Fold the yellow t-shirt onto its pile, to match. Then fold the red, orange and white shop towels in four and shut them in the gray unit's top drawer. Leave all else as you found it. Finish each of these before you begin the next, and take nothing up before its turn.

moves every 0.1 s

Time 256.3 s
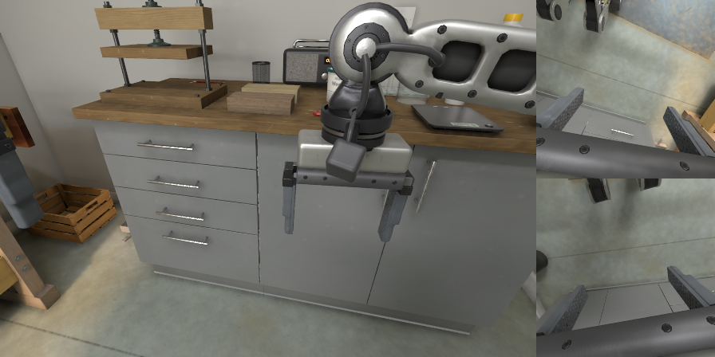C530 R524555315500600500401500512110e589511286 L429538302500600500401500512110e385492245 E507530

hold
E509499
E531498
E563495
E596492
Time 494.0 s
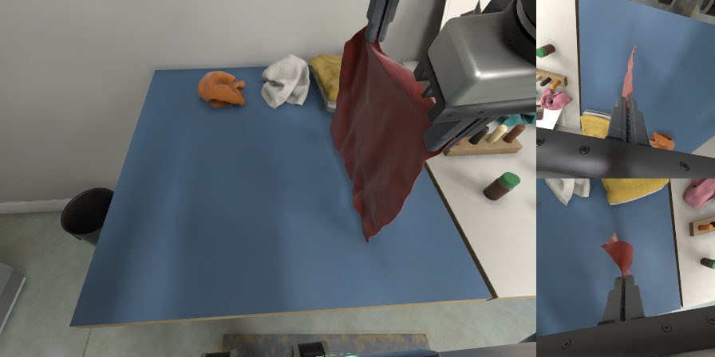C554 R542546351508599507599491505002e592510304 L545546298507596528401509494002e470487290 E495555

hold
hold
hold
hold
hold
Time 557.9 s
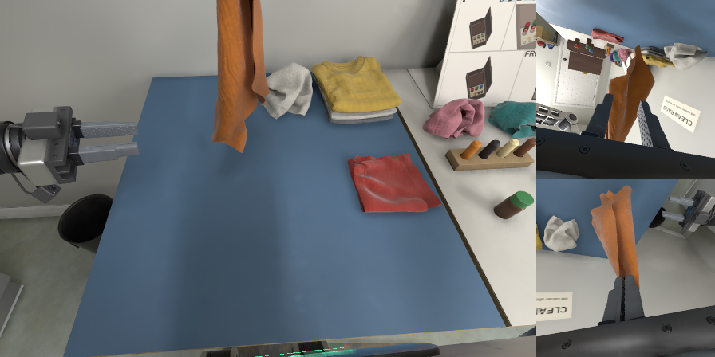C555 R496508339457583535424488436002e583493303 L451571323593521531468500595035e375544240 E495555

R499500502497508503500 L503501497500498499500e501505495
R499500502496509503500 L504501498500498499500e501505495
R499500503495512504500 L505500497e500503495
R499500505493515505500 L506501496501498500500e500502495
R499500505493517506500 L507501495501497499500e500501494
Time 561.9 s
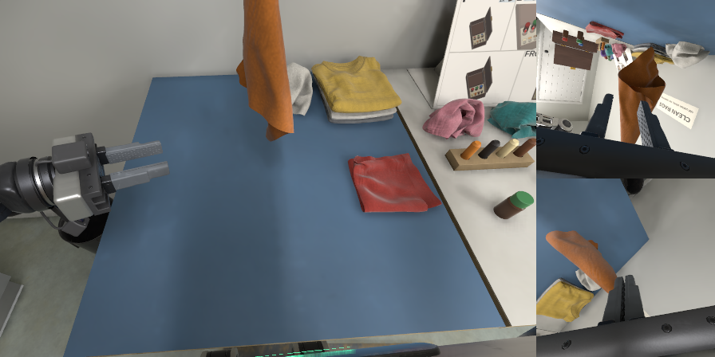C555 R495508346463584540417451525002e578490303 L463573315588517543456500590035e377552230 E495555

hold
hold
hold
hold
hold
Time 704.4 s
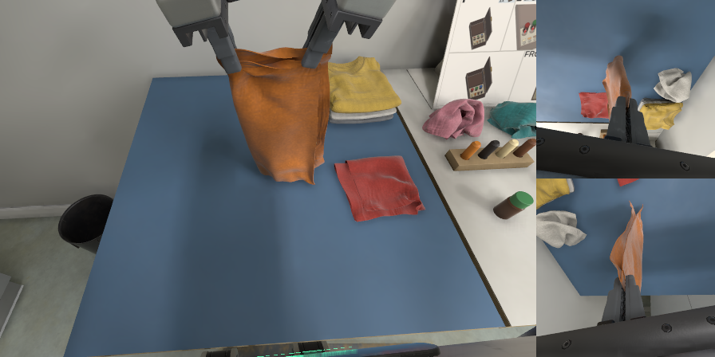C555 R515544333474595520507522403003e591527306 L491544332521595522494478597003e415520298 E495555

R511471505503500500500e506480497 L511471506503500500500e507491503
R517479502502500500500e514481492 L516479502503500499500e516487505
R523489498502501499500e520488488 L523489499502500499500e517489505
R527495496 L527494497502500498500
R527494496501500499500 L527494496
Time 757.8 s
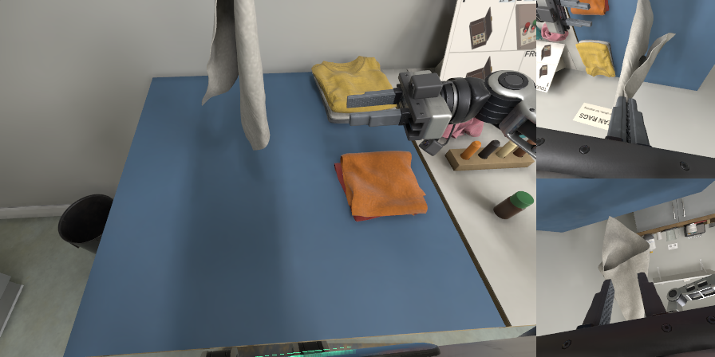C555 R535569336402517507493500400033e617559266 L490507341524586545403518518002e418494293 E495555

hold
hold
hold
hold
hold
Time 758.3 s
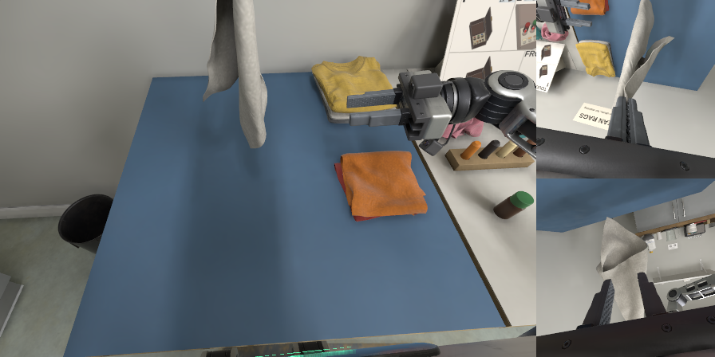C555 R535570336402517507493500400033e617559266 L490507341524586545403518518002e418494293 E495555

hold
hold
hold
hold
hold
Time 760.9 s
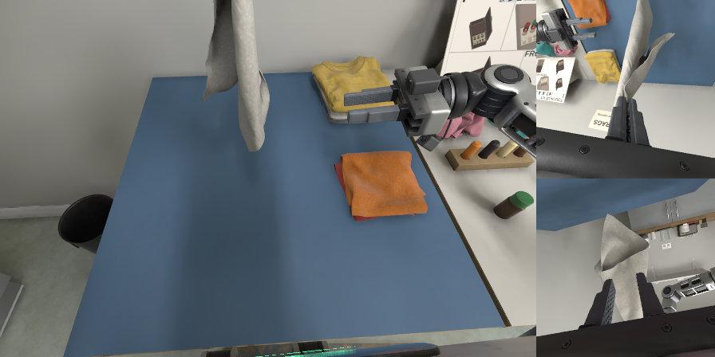C555 R533568336401516502498500400030e615560269 L490506340532586540408518536002e416497293 E495555

R496496500500496501500 L499498497500514500500
R496496500500496501500 L499498497500515500500
R496495499500495501500 L499497497500516500500
R496495499499495501500 L499497497500517500500
R496495500499495501500 L500497496500517500500
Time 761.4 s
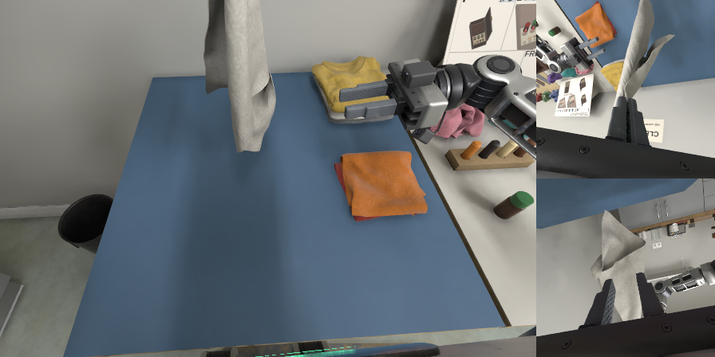C555 R531565336401514494507500400030e613561273 L489504338543585530422518560002e415500294 E495555

R495495500500495501500 L500498496500517500500
R495495500500496501500 L499497496500518500500
R495495499500496501500 L499497496500518500500e502501501
R495495499500495501500 L499497496500517500500
R496495500500495501500 L499497497500517500500
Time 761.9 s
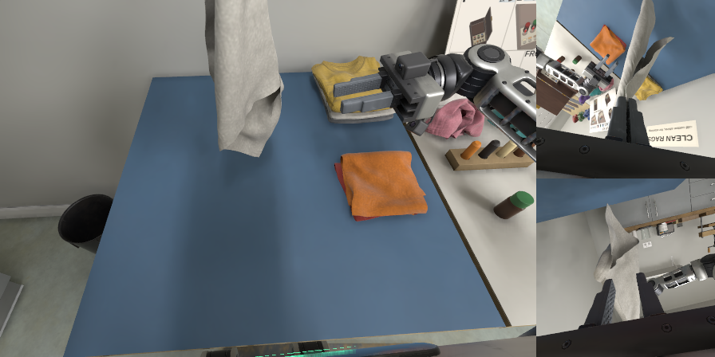C555 R529563336402512485515500401030e609562277 L489503336550586515445518582002e416501295 E495555

R496495500500495501500 L499497497500516500500
R496496500500496501500 L500497497500515500500
R495495499500496501500 L500497496500515500500
R496496500500496500500 L499498497500514500500
R497496500500497500500 L499498498500512500500
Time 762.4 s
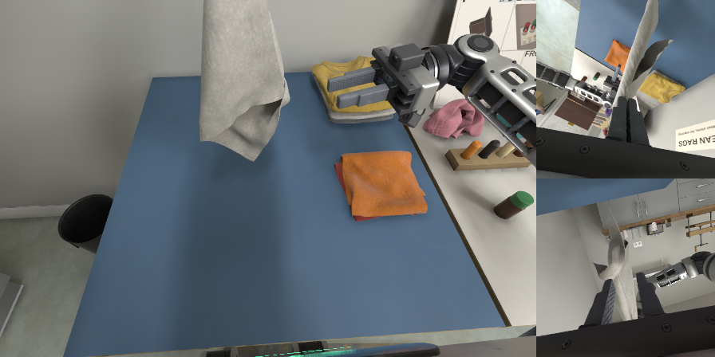C555 R527560336403511477523500403030e606562281 L488501334552585500470518594002e420501297 E495555

R497497500500498501500 L499498498500510500500e504495500
R498498499500498501500 L500498497500509500500
R498498500500498500500 L500499498500507500500e502494499
R498498501500498500500 L500499499500506500500
L499499500500504500500
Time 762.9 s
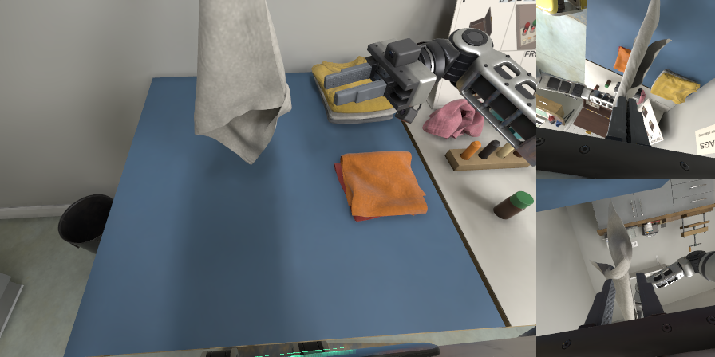C555 R525559336404510473527500404030e604562284 L488501333551586492485518597002e422499297 E495555

L500499499500503500500
R500500499
L500500500
hold
hold
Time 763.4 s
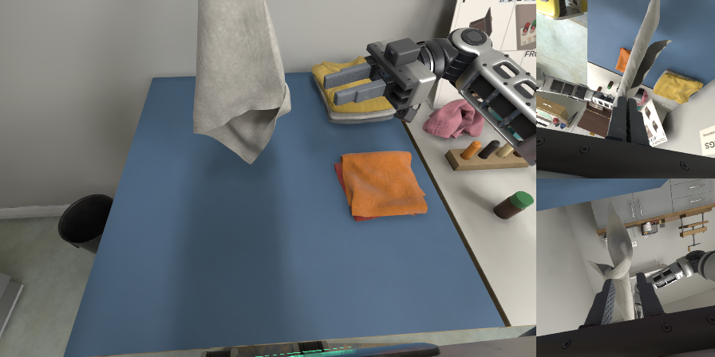C555 R525559336404510473527500404030e604562284 L488501333551586491487518598002e422499297 E495555

hold
hold
hold
hold
hold
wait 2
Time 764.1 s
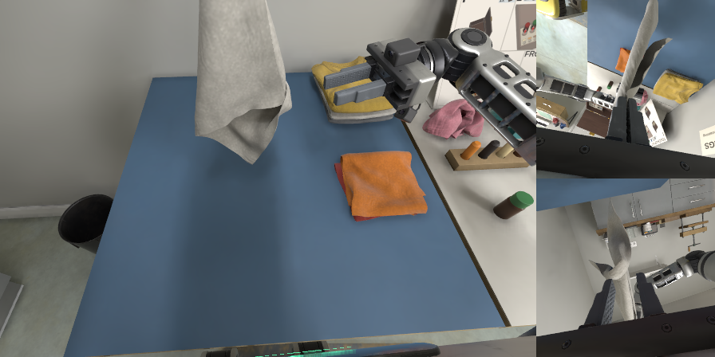C555 R525559336404510473527500404030e604562284 L488501333551586491487518598002e422499297 E495555

R500500500500499500504
L500500500501501500500
R499500500500500500500 L500501500501503500500
R499501500 L500501499501504500500
R500502500 L500501499501505500500
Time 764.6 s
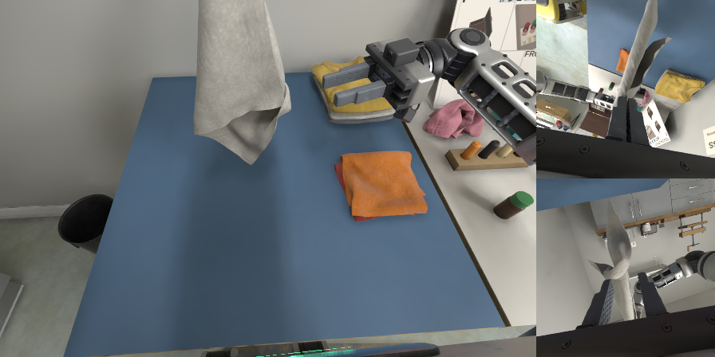C555 R525559336404510472528500404034e603562284 L488501333551586490491517598002e423499297 E495555

R500502499 L500501499502506500500
R499502499 L500502498503507500500e499498499
R499503499 L499502498503508500500
R498503498 L499502498503509500500e498495497
R498504498 L499502498503511499500
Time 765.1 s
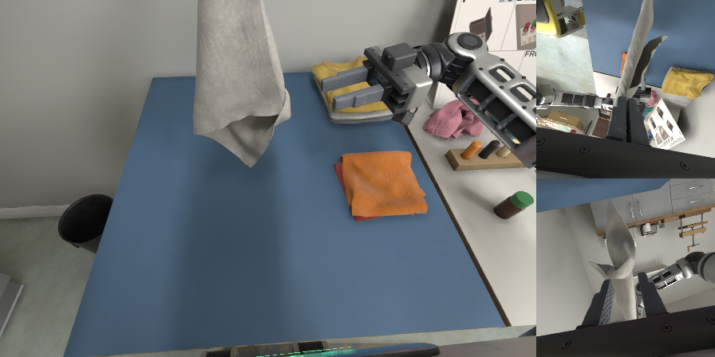C555 R524561335404510472528500404034e603563283 L488502332549586487506512599002e423498297 E495555

R499504498500501500500 L499502498504512499500
R499504499 L499503498504512500500e501498499
R499504499 L500504497504513500500e499495497
R498504498 L499503497504514500500e500496498
R498505498 L498503497505514499500
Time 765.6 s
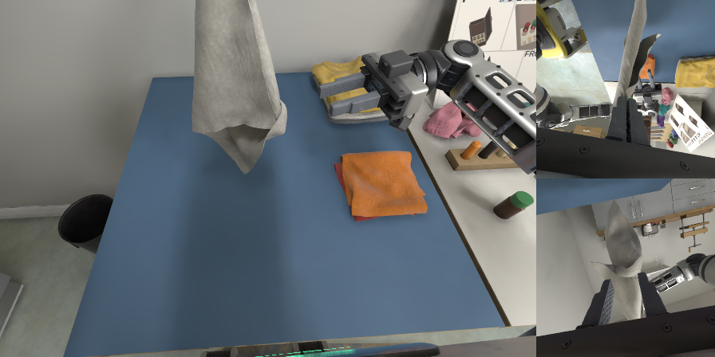C555 R524563334404510473527500404034e604564282 L487504331546587482529504595002e423497296 E495555

R498505498 L499504497505514500500e500497498
R498505498 L499505497505515500500e501496498
R498505498e502500498 L499503497505516500500e503498500
R498506498500501500500 L499504497505516499500e502498500
R498505498 L499504497505516499500e501496499
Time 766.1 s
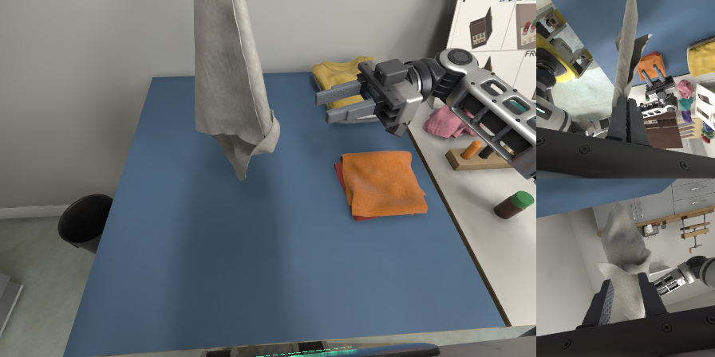C555 R523566333404510474526500403034e604564281 L487506329541588478555495583002e423496296 E495555

R498505497 L499504496505516500500e501497499
R498505497 L499504496506517500500e502499501
R498506498 L499504497506517500500e502499500
R498505498 L499504497505516499500e501496498
R499505498 L499504497505515499500e501496499
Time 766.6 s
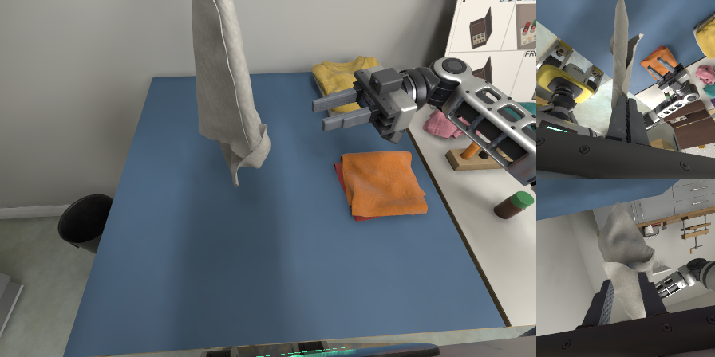C555 R521568332404510474526500403034e604565280 L486508327535591475577487562002e424494295 E495555

R499505498500501500500 L499503497505515500500e501496498
R498505498 L499503497505515500500e501494498
R498505498 L499504497504514500500
R498504498 L499504497504513499500
R498504499 L499503497504512499500e500496499
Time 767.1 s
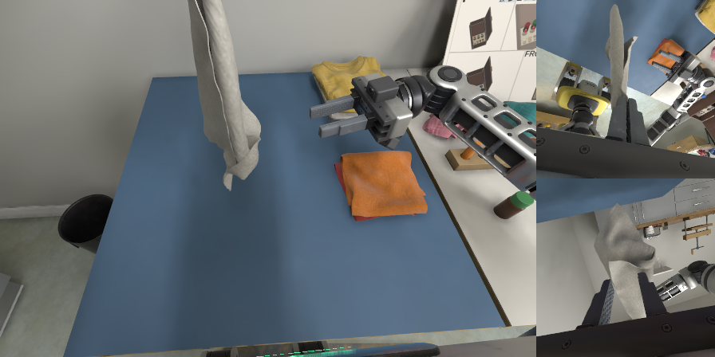C555 R521571331404510475525500403034e604567279 L486510326529592475590482539002e424493295 E495555

R499504498 L499502498504512500500e499492495
R499504498 L499502498504511500500
R499503499 L500503498503510500500
R499503499 L499503498502509500500
R499503499500501500500 L499502498502507500500
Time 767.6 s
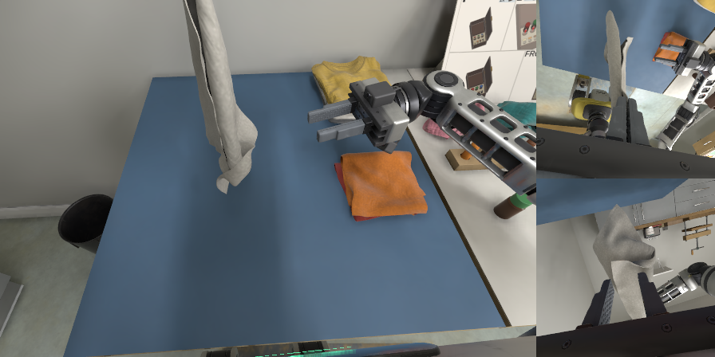C555 R520573330404510475525500403034e604567278 L485511325524594475596481521002e424492294 E495555

R499502499 L500501499502506500500
R499501499 L500501499502505500500e499497498
L500501499502504500500
R500501500 L499501499501503499500e498495497
R500501500 Le499495497
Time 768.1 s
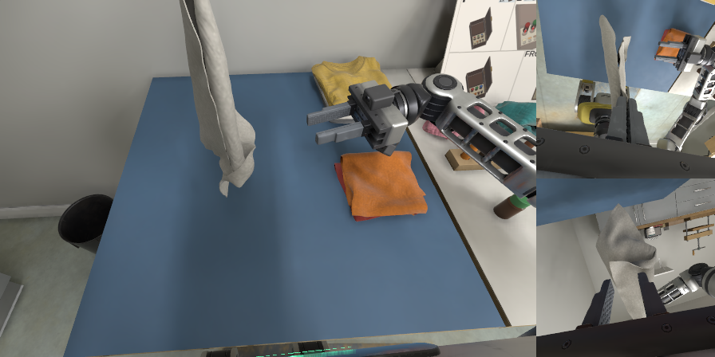C555 R520574330403510476524500403034e604568278 L485512324523594476597480513002e424491293 E495555

L500500500500501500500
hold
hold
hold
hold
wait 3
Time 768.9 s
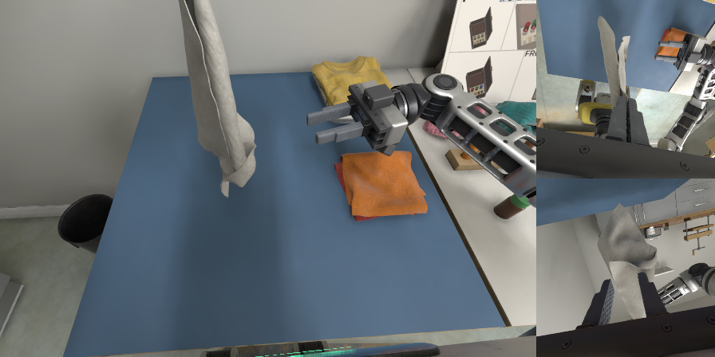C555 R520574330403510476524500403034e604568278 L485512324523594476597480512002e424490293 E495555

hold
hold
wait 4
R500500500500499500500 L500500500500501500500
R499500500 L500500500501502499500
R498500499500497500500 L500500499502505499500
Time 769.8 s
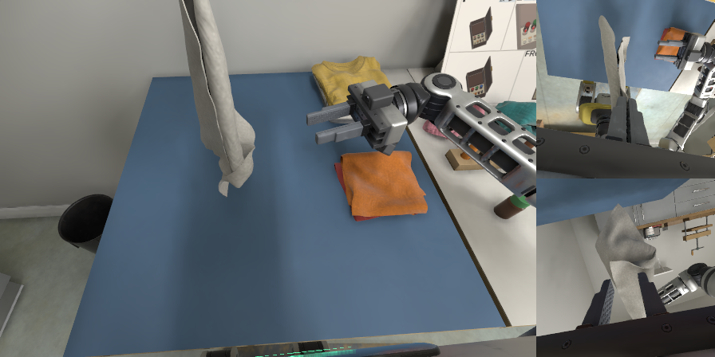C555 R519574330404510475525500403034e603568278 L485512324523594476597479510002e424490293 E495555

R498500499500496500500 L500499498502507498500
R498500499500495500500 L500499498502510497500
R497500499500494500500 L500500498502512497500
R496499498500493500500 L500500497503514497500
R496500498500492500500 L500500496504514497500
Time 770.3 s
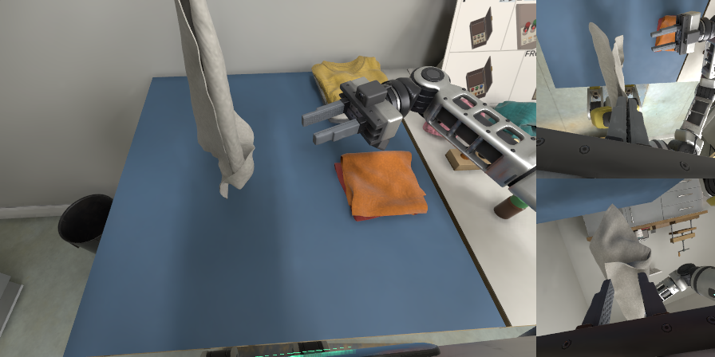C555 R518573329407510464536500407034e600568282 L485511323523594476596474489002e424491294 E495555

R497500498500493500500 L500500497503512497500e498500499
R497500499500495500500 L500500498502510497500
R498500499500496500500 L500500499502509497500
R498500499500495499500 L500500498502509498500
R497500499500495499500 L500500498502509498500
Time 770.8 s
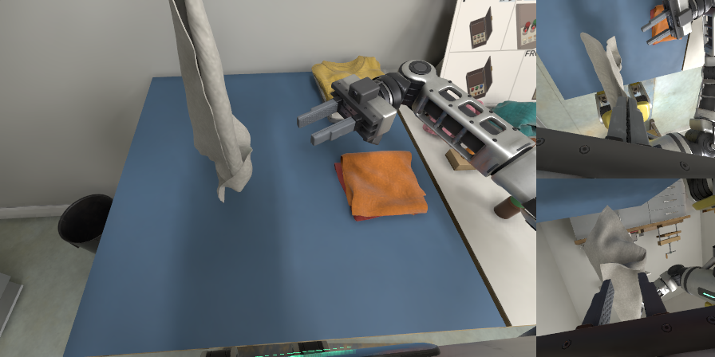C555 R517573328411511455545500411034e595568287 L485511321523594476591471470002e423492294 E495555

R497500499500496500500 L501500498502509498500
R498500499500496500500 L500500498502508498500
R498499499500495500500 L501500498502509498500
R497499499500494500500 L500500498503511497500
R496500498500493500500 L500500497503514496500
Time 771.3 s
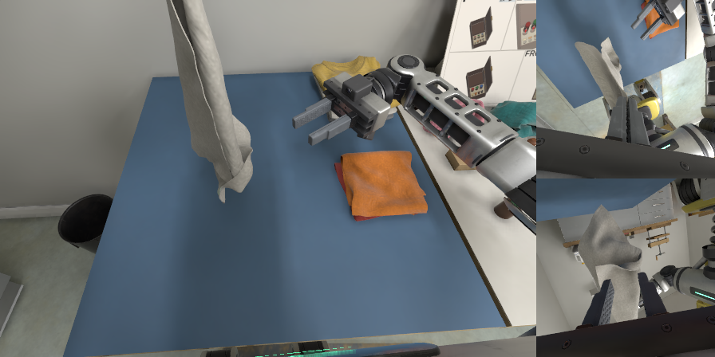C555 R515573328416510447553500415034e591567290 L485512320523594476582468453002e423493294 E495555

R496500498500492500500 L500500497503514496500
R497500498500493500497 L500500497503513497500e499500500
R497500499500494500500 L500500497503511498500
R498500499500496500500 L500499498502508498500
R498500499500497500500 L500500499501505498500
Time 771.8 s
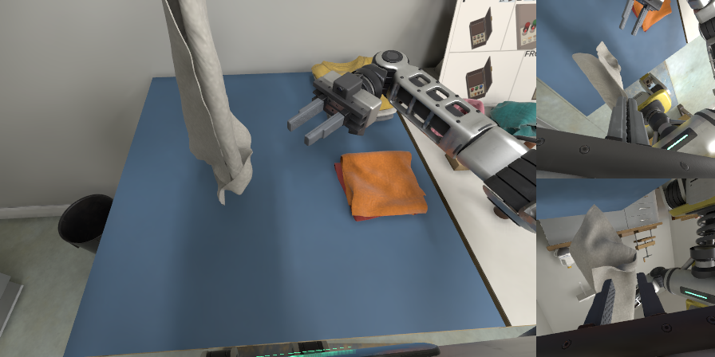C555 R514573327422510438562500422031e586566295 L485512319523594476570467436002e422495295 E495555

L501500499501504499500
R500500500500499500500
R500500500
hold
hold
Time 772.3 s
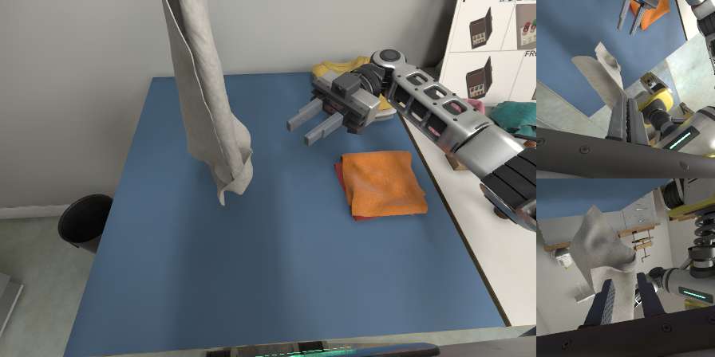C555 R513573327423510437563500423031e585566295 L486512319523595476568467434002e422495295 E495555

hold
hold
hold
hold
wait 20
R500499501501499500500
